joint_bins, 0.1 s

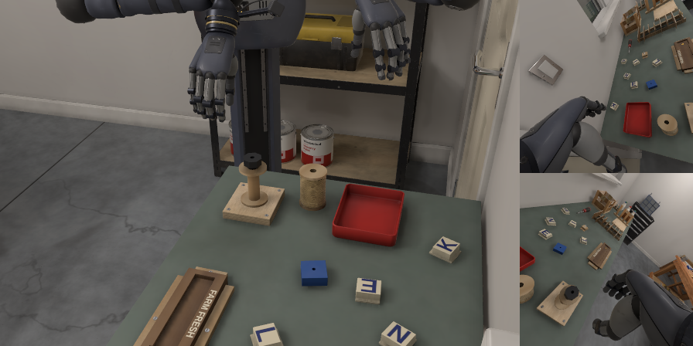R joints 96 24 -87 104 -120 98 -87, 549 -50 213, -1 0 -100, 96 -27 -1, 51, tips 15 14 124, 21 80 125, 4 80 125, -12 81 122, -28 83 109. L joints 89 49 -64 114 62 -106 72, 531 228 287, 0 0 -100, -95 -31 0, 96, tips 15 12 123, 21 -106 124, 4 -106 125, -13 -107 122, -28 -104 102. Torso joints 651. Base. Camera 1523 25 683, -84 -1 -54, 1 100 -4

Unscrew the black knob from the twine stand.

123 118 124 116 123 127 136 137 128 128 128 128 128 128 128 128 128 128 128 128 128 128 128 128 128 128 128 128 128 128 255 128 128 128 128 128 128 128 128 128 128 128 128 128 128 128 128 128 128 128
